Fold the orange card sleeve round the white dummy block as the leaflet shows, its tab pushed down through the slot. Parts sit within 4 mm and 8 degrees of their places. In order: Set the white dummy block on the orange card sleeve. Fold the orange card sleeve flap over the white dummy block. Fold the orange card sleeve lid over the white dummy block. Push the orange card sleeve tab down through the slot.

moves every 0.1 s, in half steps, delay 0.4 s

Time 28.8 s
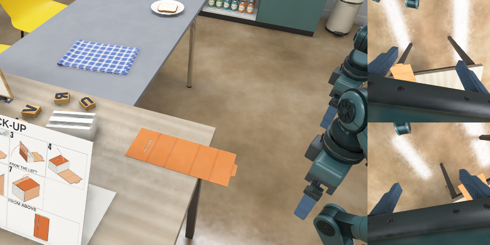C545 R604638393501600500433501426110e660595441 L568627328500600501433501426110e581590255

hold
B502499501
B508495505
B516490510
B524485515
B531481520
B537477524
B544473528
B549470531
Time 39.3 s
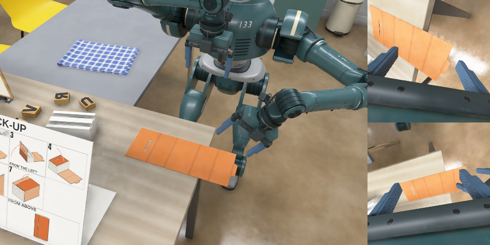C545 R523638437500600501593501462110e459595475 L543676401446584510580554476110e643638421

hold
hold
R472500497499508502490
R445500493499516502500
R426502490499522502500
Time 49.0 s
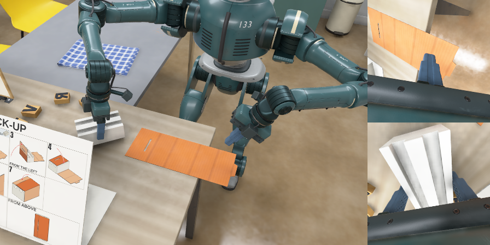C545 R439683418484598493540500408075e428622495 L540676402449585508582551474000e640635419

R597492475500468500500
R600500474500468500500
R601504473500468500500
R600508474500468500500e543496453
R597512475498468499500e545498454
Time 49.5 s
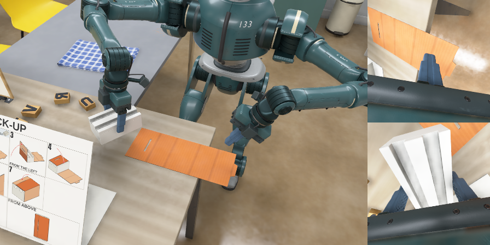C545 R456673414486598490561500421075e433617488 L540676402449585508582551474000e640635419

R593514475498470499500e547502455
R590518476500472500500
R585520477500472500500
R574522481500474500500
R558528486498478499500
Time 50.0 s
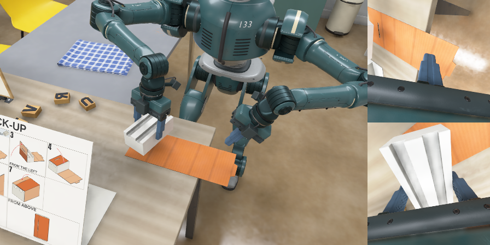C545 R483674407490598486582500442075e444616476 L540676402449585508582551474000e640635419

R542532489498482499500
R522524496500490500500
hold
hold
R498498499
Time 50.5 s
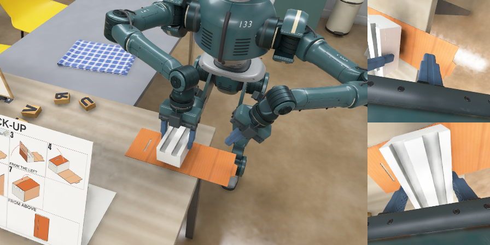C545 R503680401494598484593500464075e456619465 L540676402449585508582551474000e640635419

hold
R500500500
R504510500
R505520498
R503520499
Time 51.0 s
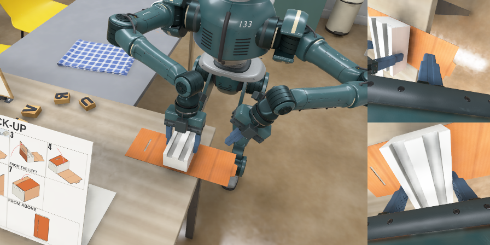C545 R506683400494598483595500468075e457621464 L540676402449585508582552474000e640635419

R500514500
R500508500
hold
hold
R500502500500500500513
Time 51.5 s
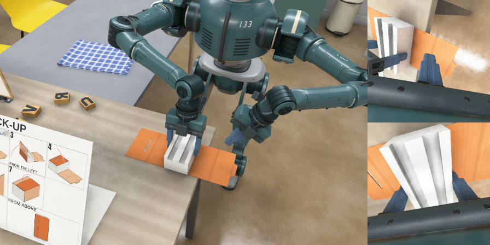C545 R507687400494598484595500468075e458623463 L540676402449585508582552474000e640635419

hold
hold
hold
R500488500
R500468500
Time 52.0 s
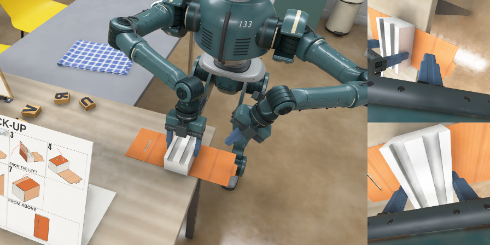C545 R507688400495599484595500468081e458623463 L540676402449585508582552474000e640635419

R496450503
R488442505
R488454505
R495476502
hold
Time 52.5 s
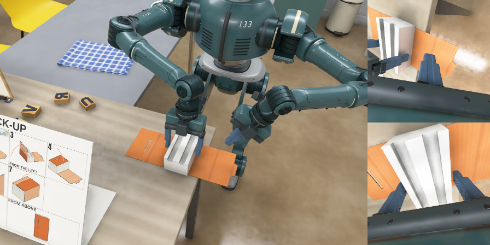C545 R507685400495599484595500468088e458622463 L540676402449585508582552474000e640635419

hold
hold
R469496511502500501460 L488504496
R436492522506500501460 L474508493
R409498530509500500460 L465512490
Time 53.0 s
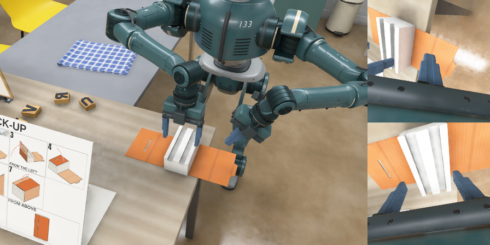C545 R505676401495599484595500468088e457618465 L540676402449585508582552474000e640635419

R401510533511500501460 L461514488
R393526534513500500460e446508546 L457518486
R392534533513500500460 L455520487
R397542531511502501468 L457522488
R407552529511502501500 L457522488
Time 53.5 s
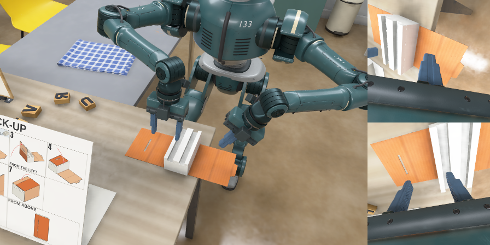C545 R491675406494599488595502468060e449618470 L534678401449585508582552474000e635636417

R429560523511500501500 L460524490
R451560515508500502500 L464526492
R476550507 L473526495497502501500
R494534503 L481526497
R500518500500500500500 L489522499500500500500
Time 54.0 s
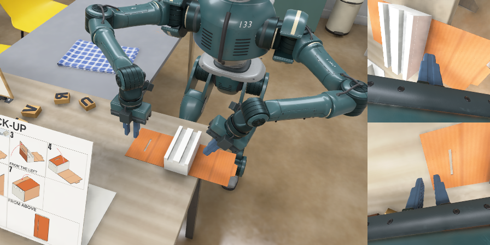C545 R464686414494600499595505468015e436623482 L522684397449585508582552474000e624638413

L496518500
L498512499
hold
hold
L500504500
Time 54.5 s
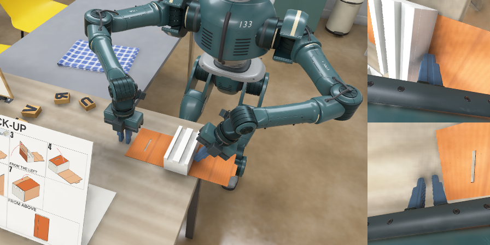C545 R460695416494600502595507468014e434628483 L517690396449585508581551473000e617641411

L500506500
hold
L500506500
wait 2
R510506494 L498508499
R520504488
R520502488 L500508500
R513498493 L500508500
R506492497
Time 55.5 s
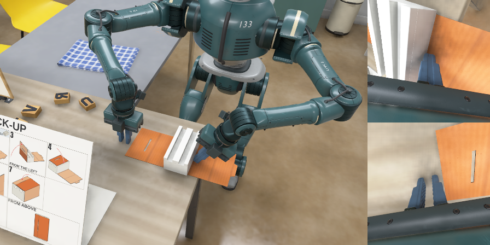C545 R460695416494600502595507468014e434628483 L517691396448585508581552473000e617642411

R506484497
R509472496
R514460496
R519450494
R524442493
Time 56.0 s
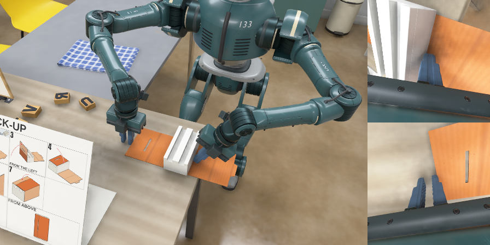C545 R462694414493600502594508468014e436627481 L517691396448585508581552473000e617642411

R533438488
R541440488
R544444485
R541452488e527470480
R508466498
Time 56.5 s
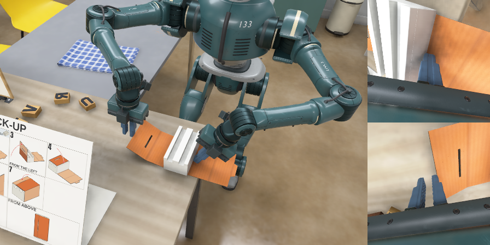C545 R465682413493600502594507468014e437623481 L517691396448585508581552473000e617642411

R476482507
R473494508
hold
hold
hold
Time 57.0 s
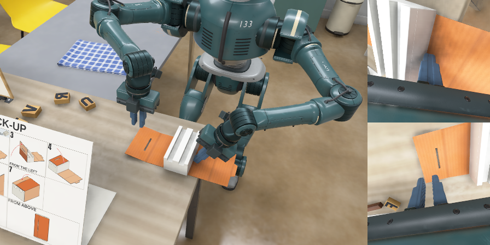C545 R471670411493600502594507468015e442616477 L517691396448585508581552473000e617642411

hold
hold
R499502497
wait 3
R482526504
R465552511
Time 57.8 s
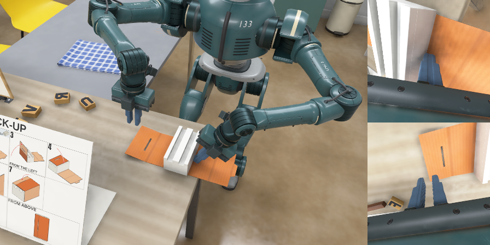C545 R469669412493600502594507468015e440616479 L517691396448585508581552473000e617642411

R458572514
R462578511
R473580508
R484572505
R493554501
R498536499
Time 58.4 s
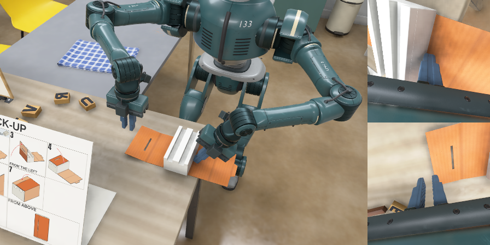C545 R463679414493600502595507468015e437620482 L517691396448585508581552473000e617642411

R501518498
hold
hold
R514508496
R524506493
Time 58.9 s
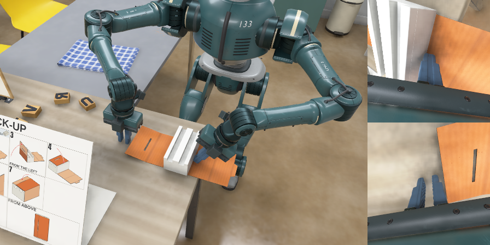C545 R459695415493600502595507468014e434628483 L517691396448585508581552473000e617642411

R524504493
R514500494
R508494498
R508486498
R511472497
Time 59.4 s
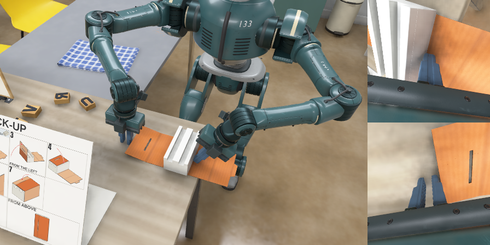C545 R462695414493600502594507468014e435628482 L517691396448585508581552473000e617642411

R511462497e506476497 L500510500
R516450495
R522442493
R528440490
R533442488
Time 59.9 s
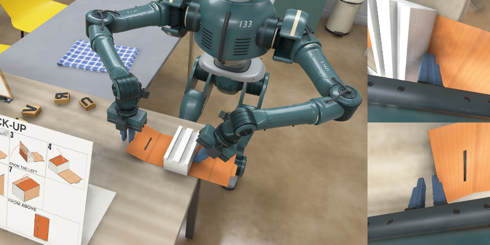C545 R463691414493600502594507468014e436627481 L517691396448585508581552473000e617642411

R539446487
R536454488
R508468498
R476482507
R473492508
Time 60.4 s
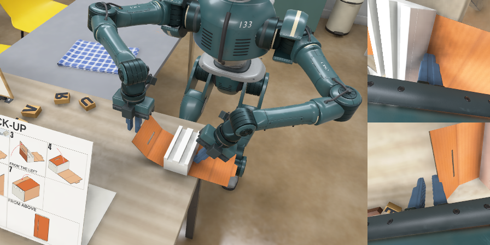C545 R470676412493600502594507468014e439620479 L517691396448585508581552473000e618642411

R487498502
hold
hold
R498516499496500486540
R498534499492500473540
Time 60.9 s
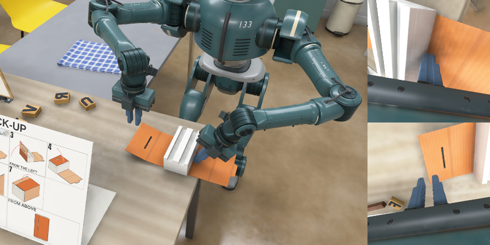C545 R469669412493600502594507468015e440616479 L517691396448585508581552473000e618642411

R498546499488500464540
R504550497486500458540
R505552496485500456533
R507550495485500456500e470550538
R510544494487500461500e478546532 Le500496500
R512534495489500469500
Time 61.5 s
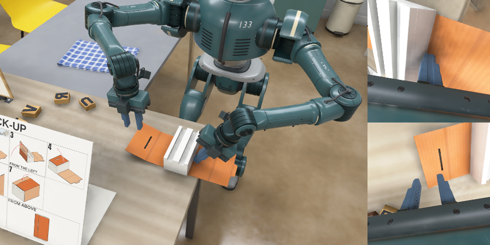C545 R469675412510599496594490468036e435622484 L517691396448585508581552473000e618642411

R522520493492500477500
R528502490493500483500
R526474489491500475500
R520450493487500461500
R517438493484498450500
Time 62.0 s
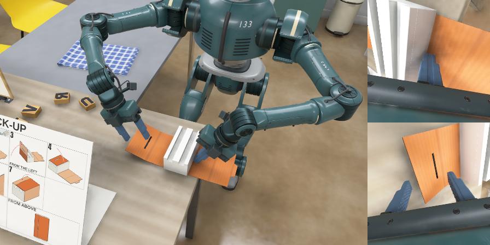C545 R472687411545588485583453472069e428636492 L517691396448585508581552473000e617641411

R520434493484498450500
R530444487487500461500
R541456483491500475500
R552470476494502486500
R559480470497504494500e514494469
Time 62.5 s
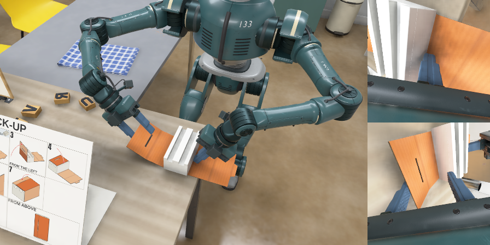C545 R478679409569569477565427478069e426642496 L517691396448585508581552473000e617641411

R560492469497504496500e515494472
R550498470497504496500
R528502481
hold
R501502498498500499500
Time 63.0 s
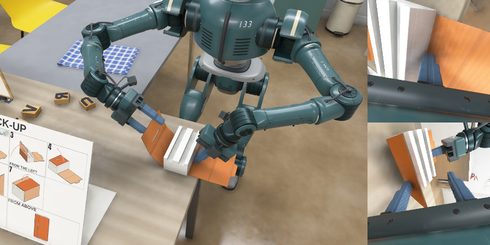C545 R489668404581550471548414484069e428645493 L517691396448585508581552473000e617642411

R500502500
hold
R503502499
R520504493501496498500
R537504486503494495500
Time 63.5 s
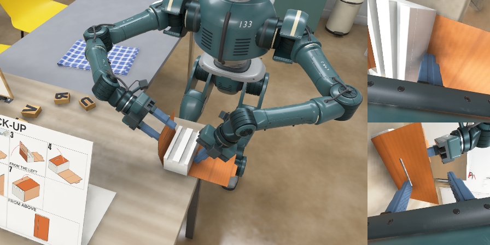C545 R496668400582549468546413484069e430645489 L517691396448585508581552473000e617642411

R536500488
R525498491
R514502494
R509510496
R504514497
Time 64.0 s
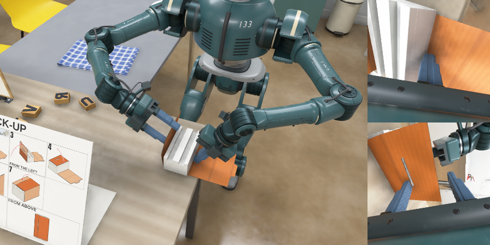C545 R500668398583547471545412485069e432646486 L517691396448585508581552473000e617642411

R504516497
R504518497
R504520497
hold
hold
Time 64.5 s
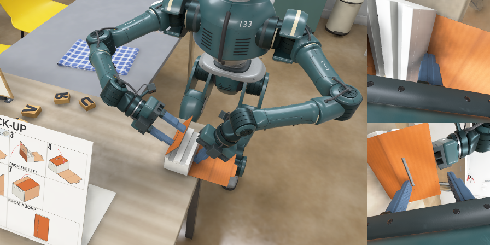C545 R504668397583547471545412485069e434646485 L517691396448585508581552473000e617642411

L500508500
hold
hold
L508498498
R498510499 L516486495
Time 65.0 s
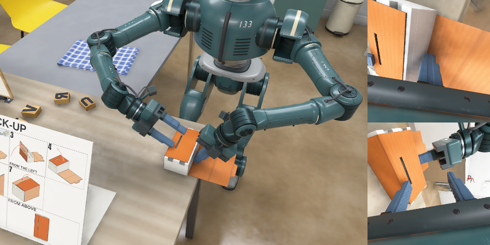C545 R504670397584547471544412485068e434648484 L517691396448585508581552473000e617642411

R496510500 L528478495
R493508501 L531472496
R493508501 L522482498
hold
R496510500
hold
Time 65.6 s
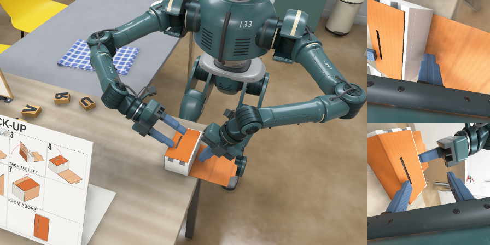C545 R504670397584546471544411485068e434648485 L521688396449585508581551473000e620640412

hold
hold
L499502497
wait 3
L518494501501500498540
L536486501503502499540
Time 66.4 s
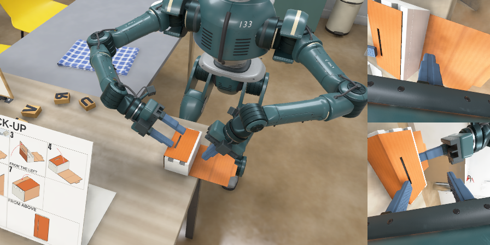C545 R504670397584546471544411485068e434648485 L523686395449585508581551473000e623639412

L550482504503502499540
L558484506504502497540
L565492510506502497540
L565504514506504497533
L550526518
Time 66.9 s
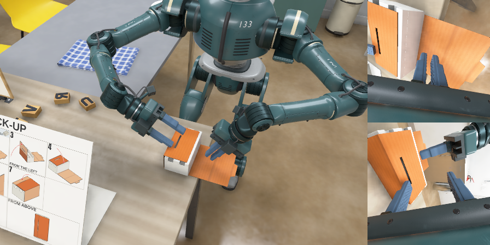C545 R504670397584546471544411485068e434648485 L528684395449586509581551473014e626639413

L530544516504502497500
L511550513505502496500
L495544509504502497500
L477528508504502502500
L467506510504500509500e489504494
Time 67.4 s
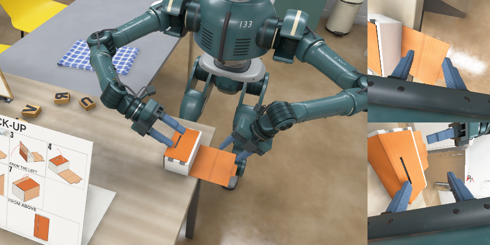C545 R504670397584546471544411485068e434648485 L543686399451586513582550473059e639639419

L473476508509500525500
L484452505514500542500
L486432504516500547500
L481422506515500544500
L469422504511500535500
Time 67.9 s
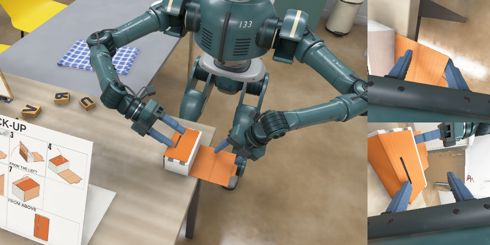C545 R503670397584546471544411485068e434648485 L539693402448584517580554474061e637643418

L459426501506500523500
L443436497
L432448495497498501500e447476467
L429466496496496495500e445470468
L431478497495494493500
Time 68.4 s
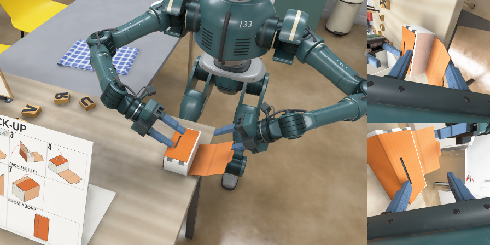C545 R504670397584546471544411485068e434648485 L534674403422557525554582482061e644646423

L440490502497496494500
L450498509497498496500
L459502512
L467502510
L492508502502500508500
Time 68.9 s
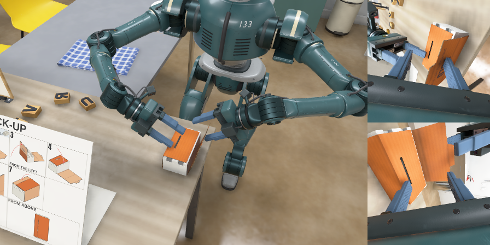C545 R503670397584546471544411485068e434648485 L516663403422559522556581482061e631641415

L519518494504500514500
L533522490507500517500
L528520490507500517500
L516512495503500511500
hold
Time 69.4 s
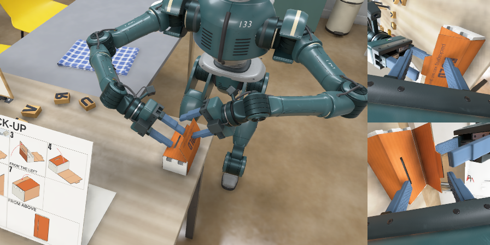C545 R503670397584546471544411485068e434648485 L510664405421557522554582482061e624640413

hold
hold
R495510502 L489500494502500505500
R492510502 L480500491501498510500
R492510502 L486512492500498504500
L497522496498500495500
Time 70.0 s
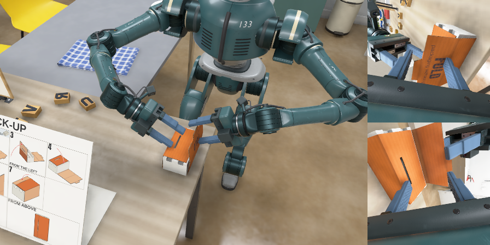C545 R503670397584546471544411485068e434648485 L515667403416549523546587485061e631647416

L498526499494500481500
L496532500491500470500
L498532499
L501518498500500500500
hold
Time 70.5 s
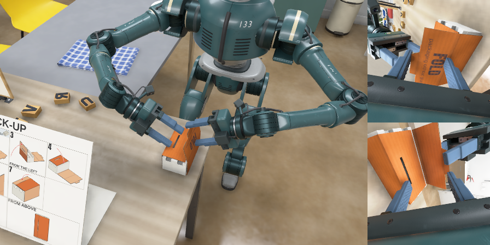C545 R502670398584546471544411486068e433648485 L512668402414546523544589485062e629649415

L500504500501500503500
hold
hold
L505500496500500496460
L511494492499498490460e504472497
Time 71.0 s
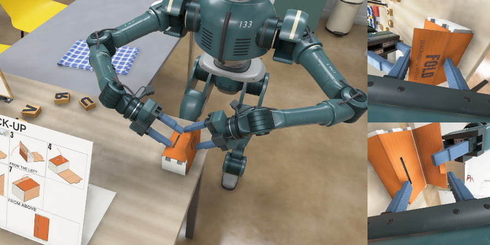C545 R502670398584546471544411485068e433648486 L512672402420555521552583482061e627647414

L516488491495498484460e500462496
L519490490492500477460
L521494491489500469460
L524500490489500462500
L521504491485500456500
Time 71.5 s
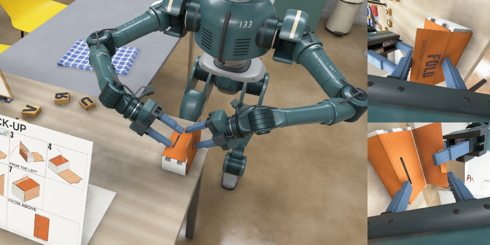C545 R502670398584546471544411485068e433648486 L513671401421558521555582482051e627644414

L519504490484498450500
L518502492484498453500
L516502491485498460500
L510502494491500475500
hold
